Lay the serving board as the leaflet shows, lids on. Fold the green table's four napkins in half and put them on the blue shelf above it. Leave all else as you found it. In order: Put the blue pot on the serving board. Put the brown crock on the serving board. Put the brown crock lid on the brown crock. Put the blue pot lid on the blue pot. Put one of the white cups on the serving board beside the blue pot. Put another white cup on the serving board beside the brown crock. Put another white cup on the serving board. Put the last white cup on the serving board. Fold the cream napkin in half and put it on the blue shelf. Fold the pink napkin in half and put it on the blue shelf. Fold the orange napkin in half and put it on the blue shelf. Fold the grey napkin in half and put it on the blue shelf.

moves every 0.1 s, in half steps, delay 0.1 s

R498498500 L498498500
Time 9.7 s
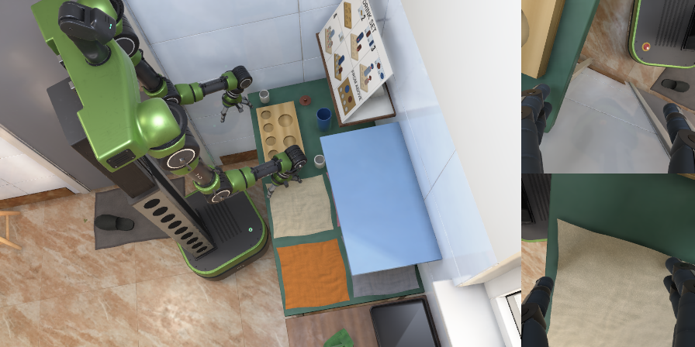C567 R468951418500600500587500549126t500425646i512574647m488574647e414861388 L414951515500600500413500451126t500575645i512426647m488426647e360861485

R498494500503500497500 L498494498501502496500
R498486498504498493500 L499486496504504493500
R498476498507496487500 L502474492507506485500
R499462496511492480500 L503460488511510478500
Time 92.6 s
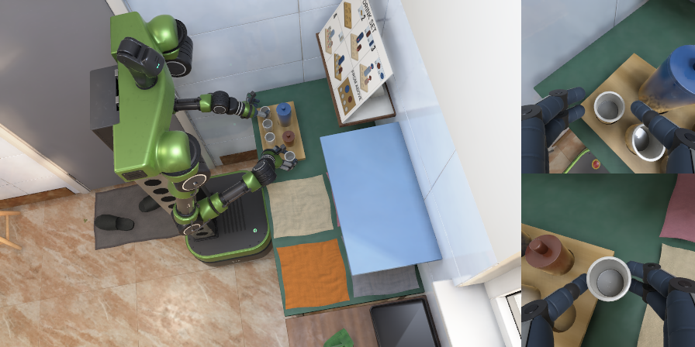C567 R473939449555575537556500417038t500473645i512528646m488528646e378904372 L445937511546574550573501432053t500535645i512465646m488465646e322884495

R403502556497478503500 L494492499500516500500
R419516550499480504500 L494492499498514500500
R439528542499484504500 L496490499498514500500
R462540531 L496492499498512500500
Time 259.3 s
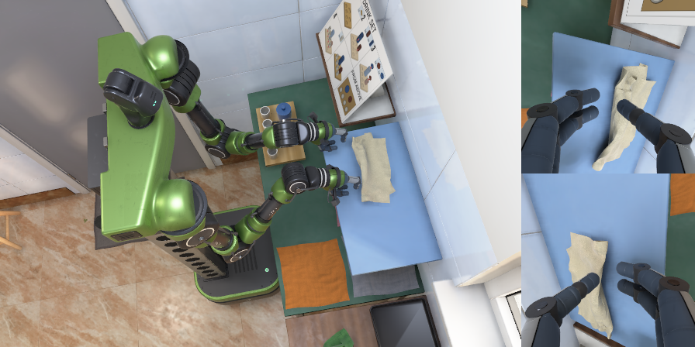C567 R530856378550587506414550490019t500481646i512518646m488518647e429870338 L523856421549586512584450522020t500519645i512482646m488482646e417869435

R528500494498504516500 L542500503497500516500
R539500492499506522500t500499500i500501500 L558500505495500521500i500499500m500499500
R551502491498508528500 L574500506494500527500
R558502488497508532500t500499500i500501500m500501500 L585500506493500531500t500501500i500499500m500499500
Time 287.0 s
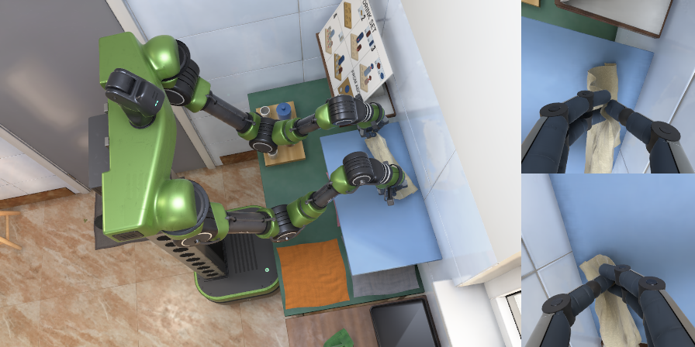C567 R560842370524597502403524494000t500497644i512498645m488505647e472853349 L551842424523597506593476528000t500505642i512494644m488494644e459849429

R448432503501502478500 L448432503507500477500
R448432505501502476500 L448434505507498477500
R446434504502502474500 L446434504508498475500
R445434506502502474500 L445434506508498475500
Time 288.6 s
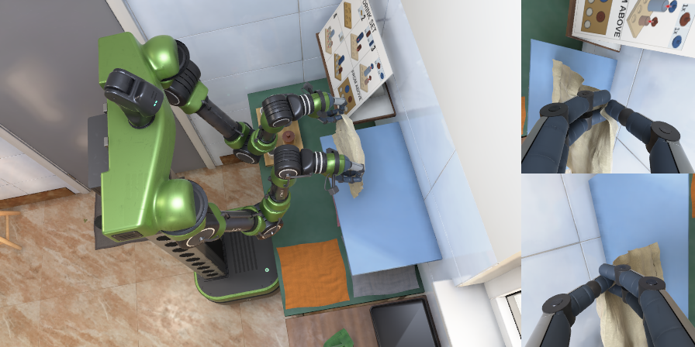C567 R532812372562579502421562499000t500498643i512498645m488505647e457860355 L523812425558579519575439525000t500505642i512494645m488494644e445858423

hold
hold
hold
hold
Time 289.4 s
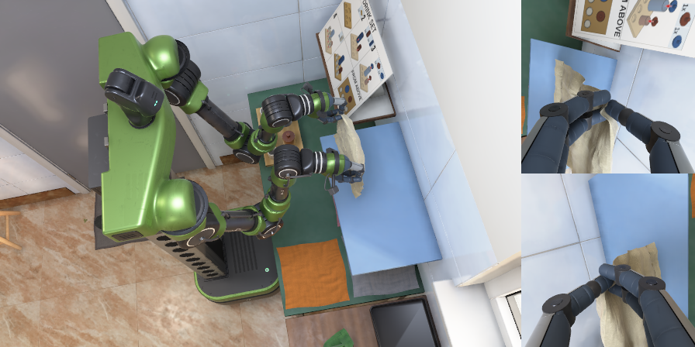C567 R532812372562579502421562499000t500498643i512498645m488505647e457860355 L523812425559579519575439525000t500505642i512494645m488494644e445858423

hold
R498506500 L500506500
R502514498498498500500 L502514500502500498500
R506526499 L508528502502502498500
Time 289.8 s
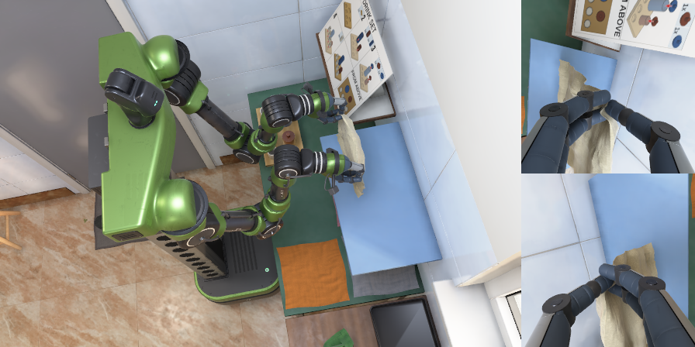C567 R532813372562579502421562499000t500498643i512498645m488505647e457860355 L523812425559579519575439525000t500505642i512494645m488494644e445858423

R511538498498496498500 L512540503502504498500
R516546500499496496500 L518550504503504497500
R524552501499496496500 L523552505501504496500
R534548505499498494500 L533550507501504494500
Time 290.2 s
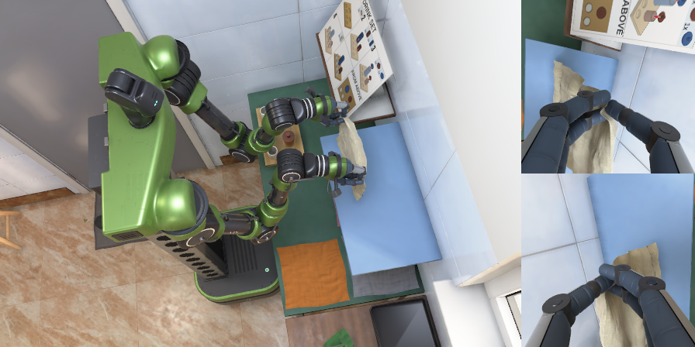C567 R535818372562578502422562497000t500498643i512498645m488505647e453862352 L526818425560578519575438523000t500505642i512494645m488494644e441860425

R543544508499498494500 L543544510501502494500
R551538509499500494500 L551540509503502495500
R556536508502500492500 L555538510504500493500
R556536508502500492500 L555536510504500493500
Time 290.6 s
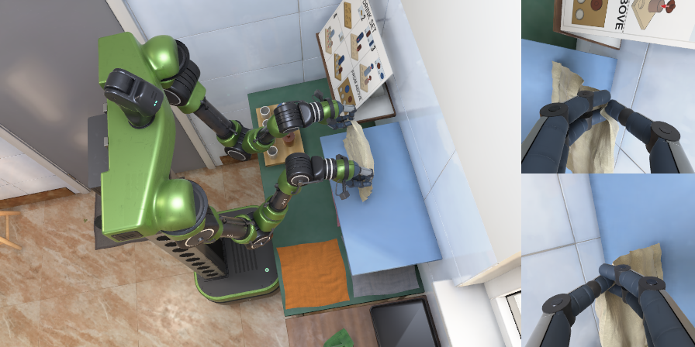C567 R541825373565576503424565496000t500498643i512498645m488505647e448865348 L532825427562576519573435522000t500505642i512494645m488494644e436863429

R554538508502500492500 L553538510504500493500
R552538507502500492500 L551538509504500493500
R551538509504500491500 L551540509504500493500
R552540507504500491500 L551540509506500493500
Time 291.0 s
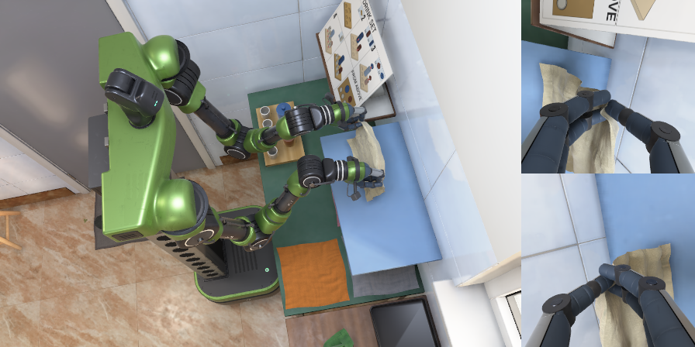C567 R550831374567574503426567497000t500498643i512498645m488505647e447865346 L541831428564574521571433520000t500505642i512494645m488494644e435864430

R552540507504500491500 L553540510506500493500
R552540507504500493500 L553540510506502493500
R551542509504500493500 L551540509506502493500
R549544509504500493500 L549542509506502493500
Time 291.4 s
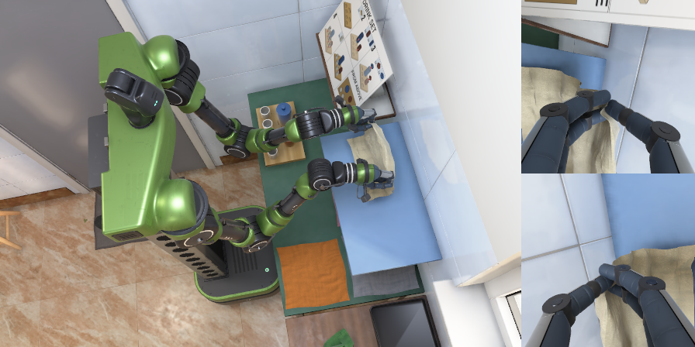C567 R559837375570571505429570498000t500498643i512498645m488505647e447866345 L550838430567571522569430518000t500505642i512494645m488494644e435864432

R547544508506500493500 L547546508507500495500
R548546506506500493500 L547548508507500495500
R546546506508500493500 L547548508507500495500
R546548506507500495500 L545548508507500495500
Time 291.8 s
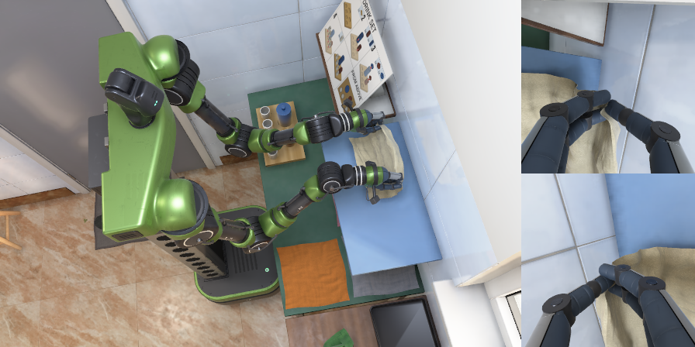C567 R567844377573568507431573500000t500498643i512498645m488505647e447866344 L558845431569569525567427515000t500505642i512494645m488494644e435864432

R545548508507500495500 L545548508509500496500
R543550508507500495500 L543548508509500496500
R543550508507500495500 L543550508
R538548506505500495500 L538548506507502497500
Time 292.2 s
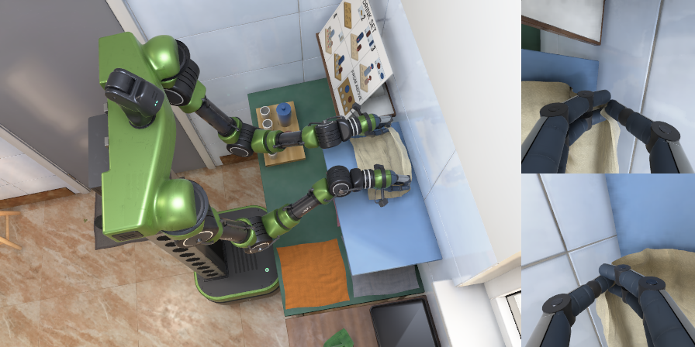C567 R574852378574566509433574503000t500498643i512498645m488505647e448865344 L565852432570566528566425512000t500505642i512494645m488494644e437863433

R532544505505500495500 L532546505505502497500
R524538503 L523540505505502497500
R518530502503500497500 L518532504
R510518502 L510520502502500498500
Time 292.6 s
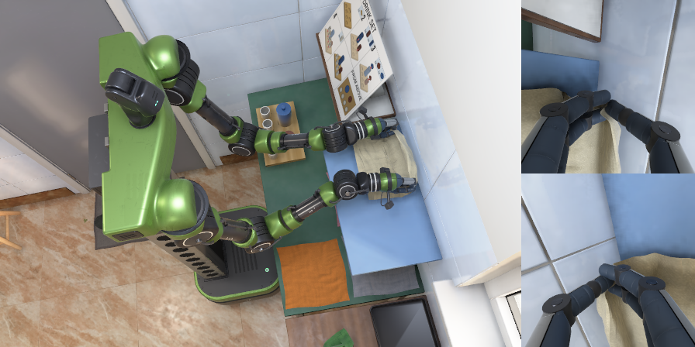C567 R579859379575565511435575505000t500498643i512498645m488505647e449865344 L571859433571564529565424510000t500505642i512494645m488494644e439863433

R504510501
hold
hold
L498498502
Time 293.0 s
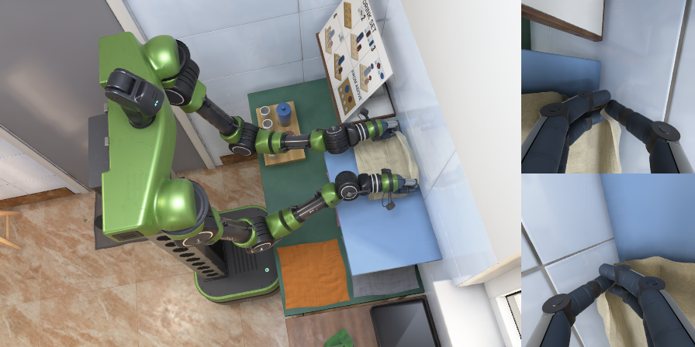C567 R581861379576564511435576505000t500498643i512498645m488505647e450865344 L572861433571564530564424509000t500505642i512494645m488494644e439862433

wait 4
L498498502
hold
hold
R492500498 L491500502
R486504499 L485502501
R476508497500498500500 L478506499498502500500
R470510497 L470508497498502502500
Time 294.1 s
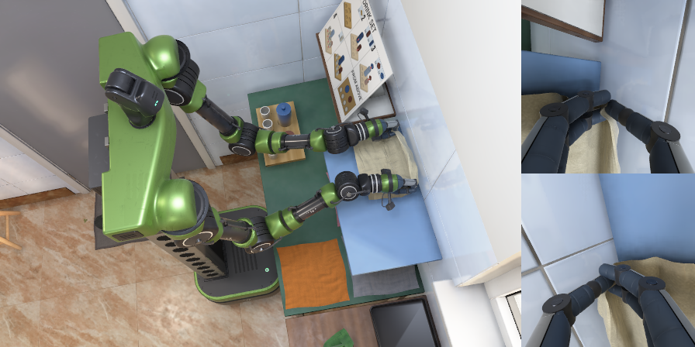C567 R580861379576564511435576505000t500498643i512498645m488505647e449865344 L571861433571564530564424509000t500505642i512494645m488494644e438863433

R462512498498496502500 L462512496496502501500
R458514497498496502500 L456514496496502501500
R454514496495496503500 L454514496496502501500
R452512495495498503500 L452512495493502503500
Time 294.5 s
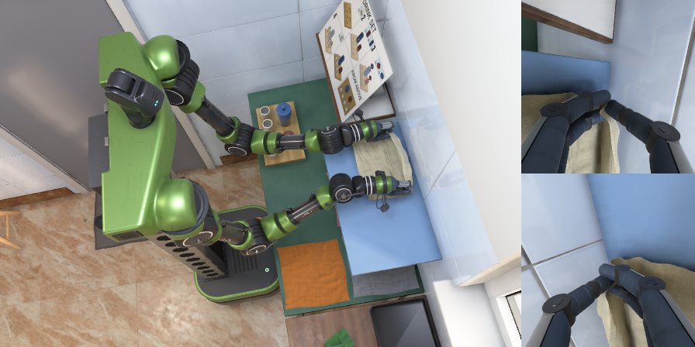C567 R575863379575565512435576504000t500498643i512498645m488505647e445867342 L566863433571565528565425510000t500505642i512494645m488494644e434864434

R452510494493498505500 L452510494493500503500
R452508494493500505500 L450508493491500504500
R452506494491500504500 L450508493491500504500
R450506493491500504500 L450506493489500502500
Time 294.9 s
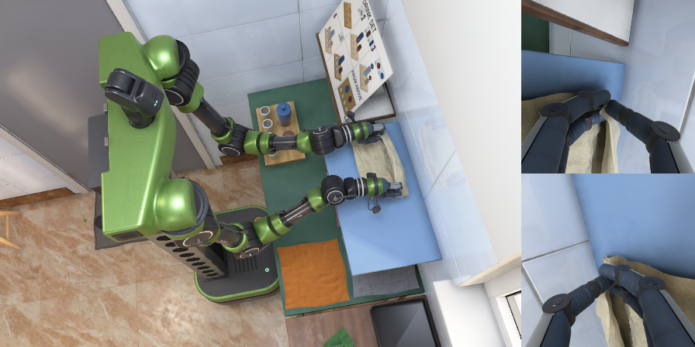C567 R568865378574566511433574501000t500498643i512498645m488505647e439868340 L559865432570566525566426512000t500505642i512494645m488494644e428867435

R452504494491500504500 L452504494489500502500
R457502492491500504500 L456502494490500500500
R464502494491500502500 L464500496492500500500
R472500496 L472500496494500501500
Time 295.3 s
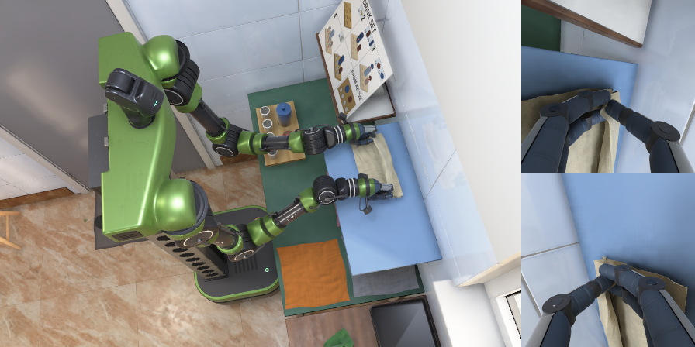C567 R561866377572568508431573497000t500498643i512498645m488505647e434869339 L552866431570568521567427516000t500505642i512494645m488494644e422868436

R482502498496500501500 L482500498
hold
hold
R496498499
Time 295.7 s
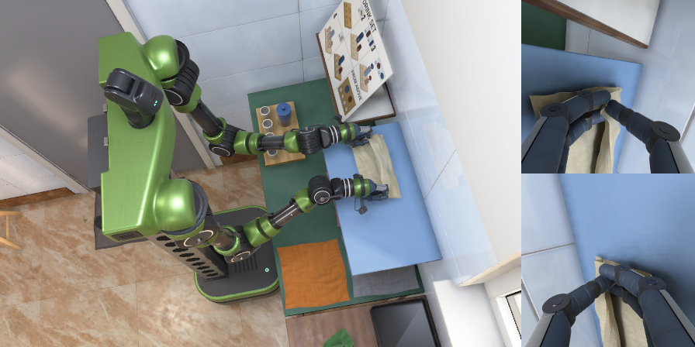C567 R558867376572569506431572495000t500498643i512498645m488505647e431870338 L549866430570569519567428518000t500505642i512494645m488494644e419869436

hold
hold
R496496499 L494498501500498500500
R496496499500498502500 L490496500
R494494501500496502500 L484496498500498502500
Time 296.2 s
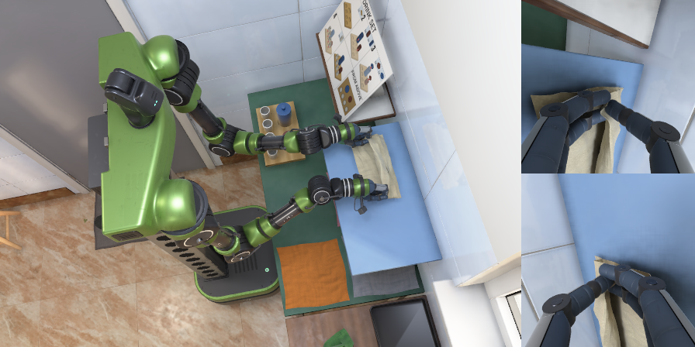C567 R558867376572569506431572495000t500498643i512498645m488505647e431870338 L549866430569569519567428518000t500505642i512494645m488494644e419869436

R492494500 L480494498500498502500
R489492502500494502500 L476494497499498504500
R487492501500494502500 L474492498497496503500
R487494501500494502500 L472494498
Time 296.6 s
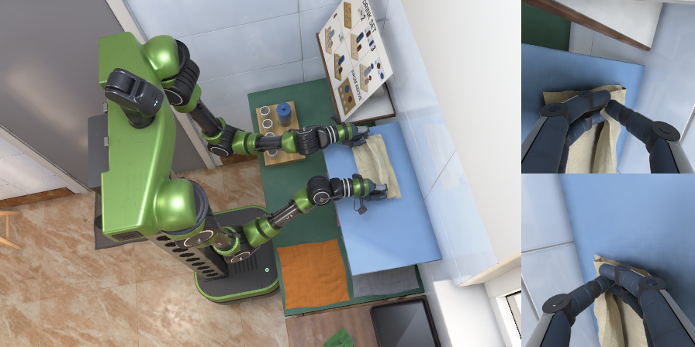C567 R557866376571570507430571493000t500498643i512498645m488505647e431870338 L546866430568570520568429519000t500505642i512494645m488494644e418869436

R486496499499494504500 L470496497500496502500
R486498499499494504500 L472498498500498502500
R484498498 L474498498500498502500
R485500501500496502500 L478500499500498502500
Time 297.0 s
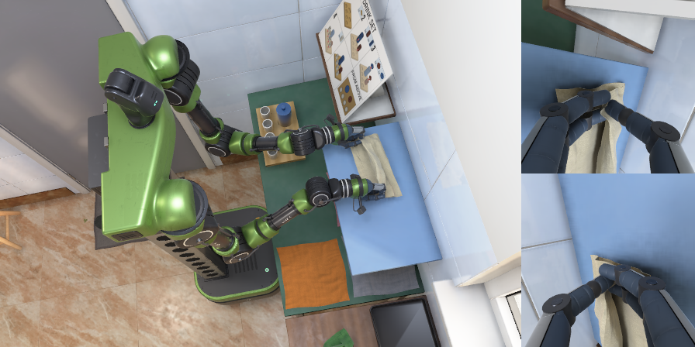C567 R555865376569571509429570491000t500498643i512498645m488505647e430870337 L542865429567571521568430521000t500505642i512494645m488494644e416869437

R488500499500496502500 L482500500500498502500
hold
R496498499 L492498500
hold
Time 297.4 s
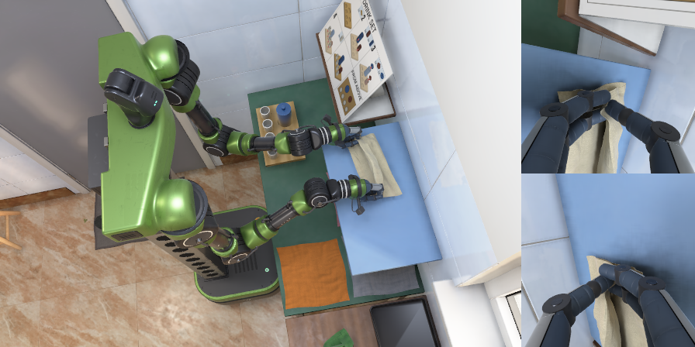C567 R553866376569572510429569489000t500498643i512498645m488505647e429870337 L540866429566572521569431522000t500505642i512494645m488494644e414870437

hold
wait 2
R503502505500502498500 L500502500500502500500
R508506508500504498500 L500506500500504500500
R510508508 L502508500
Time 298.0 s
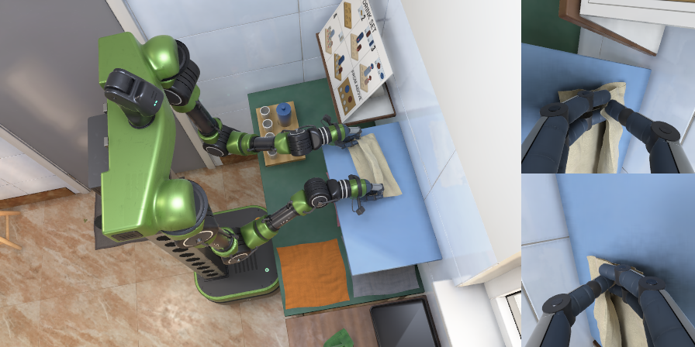C567 R554866376569572510429569489000t500498643i512498645m488505647e429870337 L540866429566572521569431522000t500505642i512494645m488494644e414870437

R507508506t500521487i500484491 L502508502
R503504503t500513492i500492494m500486492 Lt500490495i500509496m500508496
Rt500497499i500507499m500501497 Lt500503501i500498500m500498501
R498498500t500485502i500514501m500511500 L498498500t500512504i500490502m500490503
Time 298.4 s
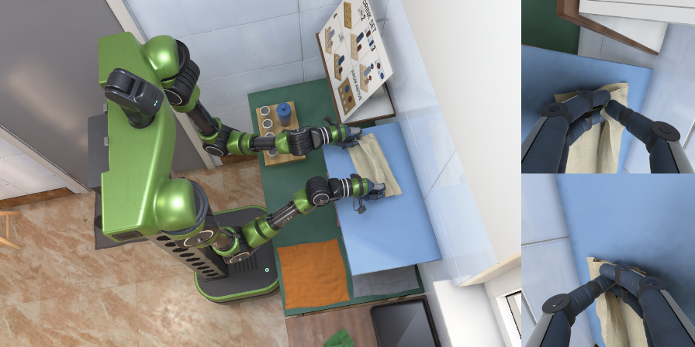C567 R555867377569572509429570490000t500498643i512500645m488505647e430870337 L540867429566572520569431521000t500505642i512494645m488494644e413870437

Rt500483503i500516502m500512501 Lt500514504i500488502m500489502
Rt500483503i500513502m500511501 Lm500490502
Rt500494501m500505500 Lt500505501i500495501m500496501
Rm500501500 Lt500501500i500499500m500499500
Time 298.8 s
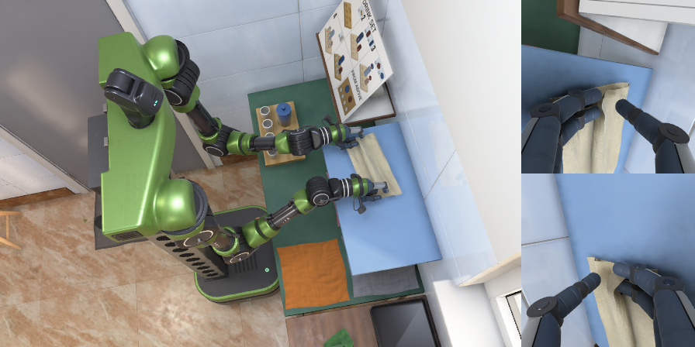C567 R555867377569572509429570490018t500481646i512515647m488517647e430870337 L540867429566572520569431521018t500518646i512483647m488483647e413870437

Rt500498500i500505500m500503500 Lt500504500i500496500m500496500
R496496499t500497500 L494496499
R494492499i500504500m500504500 L492492498
R490490498t500497500i500504500m500504500 L490490498t500503500i500497500m500496500
R486490499 L486490499
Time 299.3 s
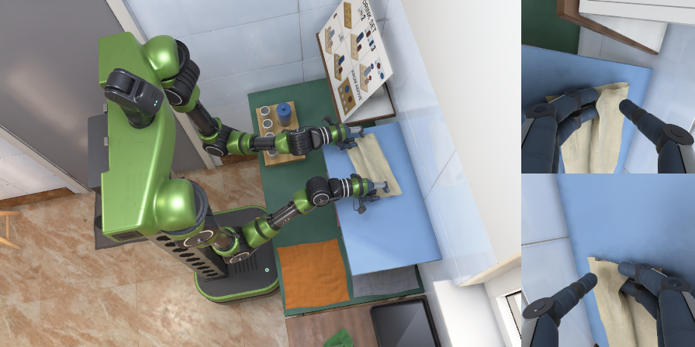C567 R555867377569572509429570490025t500478646i512520647m488520647e430870337 L540867429566572520569431521026t500522646i512479647m488480647e413870437

R480492498 L480492498i500498500
R472494496 L472494496
R461494493 L461496493
R450496493 L451494491
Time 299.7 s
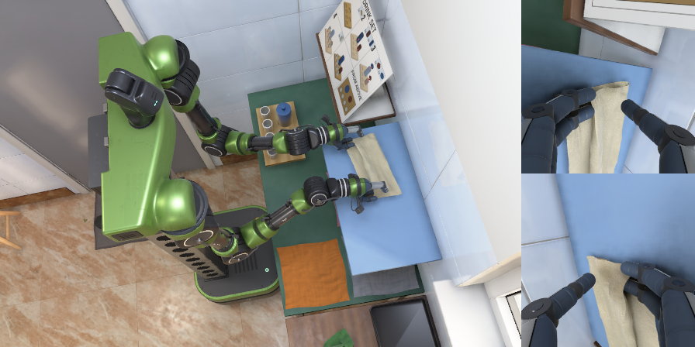C567 R553865377569572509429570490029t500476646i512523647m488523647e429870337 L538866429566572520569431521030t500524646i512477647m488477647e412870438

R441494491500500502500 L441494491
R435490490499500504500 L434490492499500504500
R433482489498500510500 L435484490498500508500
R439474490499500514500t500499500i500501500m500501500 L439474490497500516500t500501500i500499500m500499500
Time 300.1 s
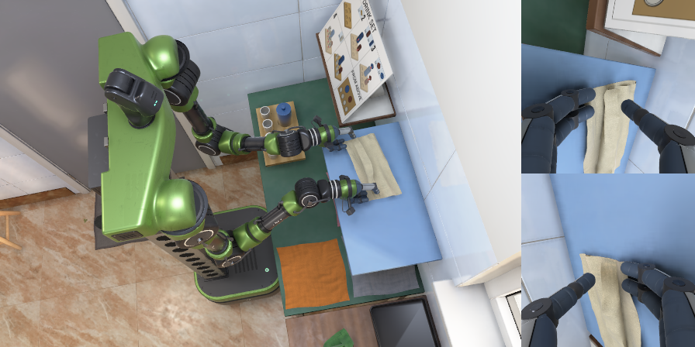C567 R545865376569572509428569490030t500476646i512523647m488523647e423871334 L530865428566572520569431521030t500524646i512477647m488477647e406871439

R451464491497502524500 L450464493493500523500
R464456494497502530500t500497500i500503500m500503500 L464456496491500531500t500503500i500497500m500497500
R480452498496500536500 L480452498490500535500
R492454500496500536500 L494456499490500535500
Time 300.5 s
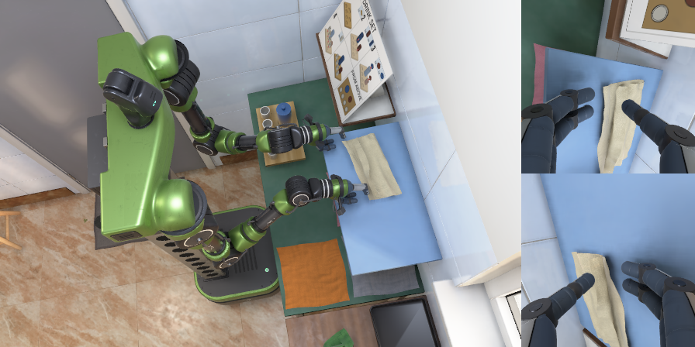C567 R537860374561579508422562490032t500475646i512524647m488524647e422871334 L521860426559579517576439523033t500525646i512476647m488476647e406871439

R498466502496498528500 L498466498492502527500
hold
hold
L494494501500500502500
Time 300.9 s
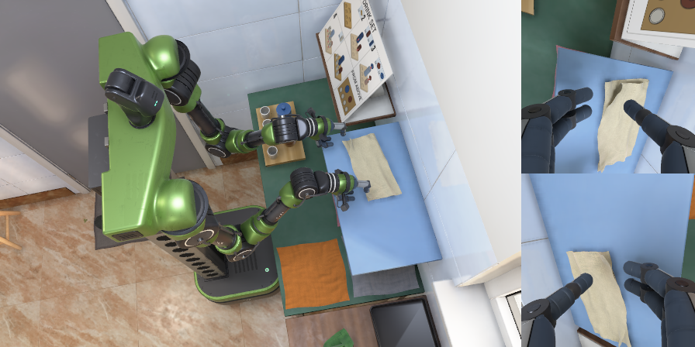C567 R536855374548587506413548489036t500473646i512526647m488526647e433869339 L521855426546588513584452525036t500527646i512474647m488474647e417869436

hold
L498498500
R500500500 L500500500
hold
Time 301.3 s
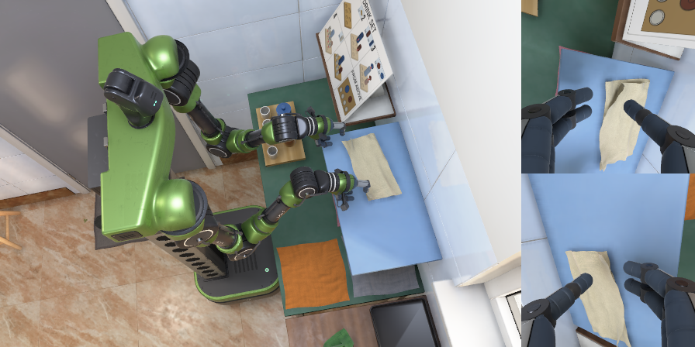C567 R535855374547588506413548488036t500473646i512526647m488526647e434869339 L520855426545588513585453525036t500527646i512474647m488474647e418869435

R500500500 L500500500
R500500500 L500502498
hold
L498500498
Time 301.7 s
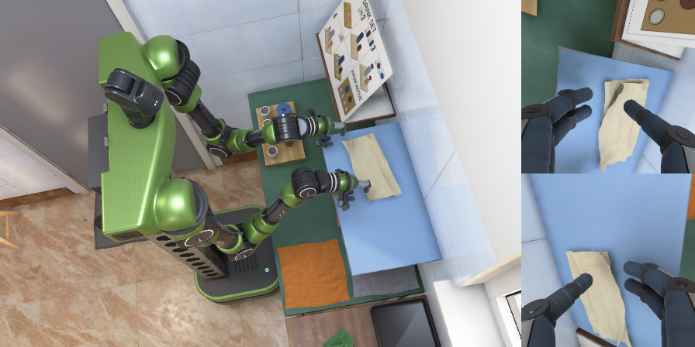C567 R536855374547588506413548488036t500473646i512526647m488526647e434869340 L521855426545588513585453525036t500527646i512474647m488474647e418869435

hold
hold
L500500500500500502500
L504500501499500506500
L508502502498500510500
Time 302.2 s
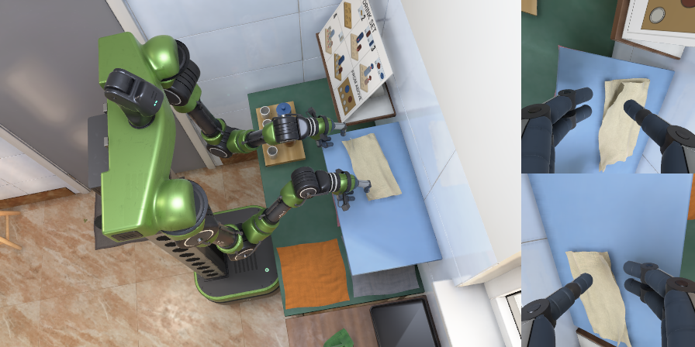C567 R536855374547588506413548488036t500473646i512526647m488526647e434869340 L521855426545588513585453525036t500527646i512474647m488474647e418869435

L512502503497500514500
L516502503494500517500
L518502502494500519500
L520502502493500521500
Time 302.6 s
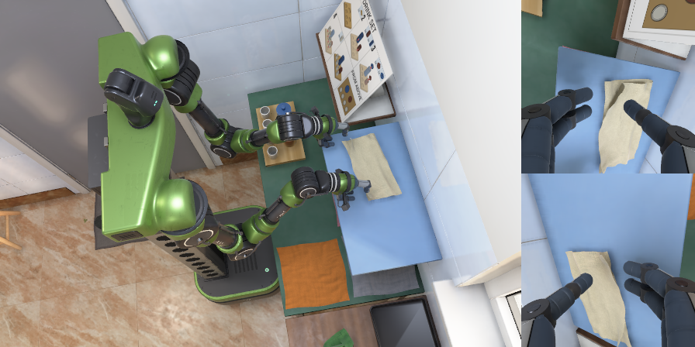C567 R536855374547588506413548488036t500473646i512526647m488526647e434869340 L523856426539591512587459526036t500527646i512474647m488474647e422868434

L520502502493500521500m500501500
L520502502493500521500
L520502504493500521500
L520504502495500521500
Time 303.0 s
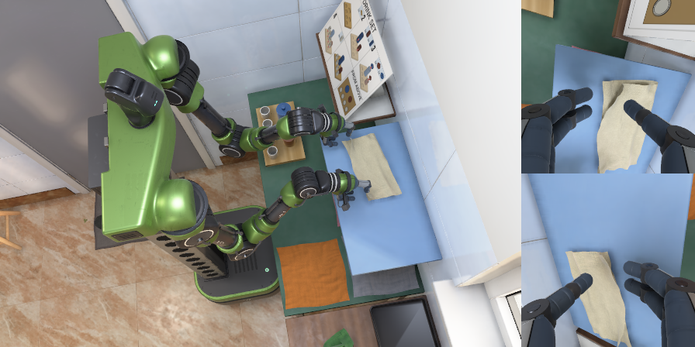C567 R536855374547588506413548488036t500473646i512526647m488526647e434869340 L526856426529595508591470527036t500527646i512474647m488474647e431866433

L521502505495500521500
L522502503493500521500
L520502502493500523500
L518504504493500523500
